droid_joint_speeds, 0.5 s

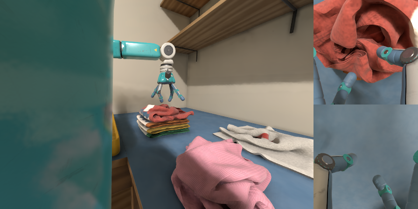R joints 100 73 -84 96 107 -89 -120, 489 -322 164, 0 -1 -100, -96 29 0, 34, tips 0 -24 123, 91 0 113, 0 24 123, -96 0 109. L joints 75 97 -67 100 -76 90 -145, 420 494 141, 0 -1 -100, -97 -25 1, 43, tips 0 28 123, 93 0 111, 0 -28 123, -96 0 108. Torso joints 344. Base. Head 60 9. Camera 125 80 194, 50 85 -15, 86 -51 0

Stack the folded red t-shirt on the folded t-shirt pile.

[0.00, 0.00, 0.00, 0.00, 0.00, 0.01, 0.00, 0.73, 0.000, 0.000, 0.000, 0.000, 0.000, 0.000, 0.000, 0.000, 0.000, 0.000, 0.000, 0.000, 0.04, 0.00, -0.15, 0.01, -0.01, -0.11, -0.01, 0.65, 0.000, 0.000, 0.000, -0.002, 0.000, 0.002, 0.000, 0.000, 0.000, 0.000, 0.000, 0.000, 0.002, 0.000, 0.000, 0.000, 0.00, 0.00]
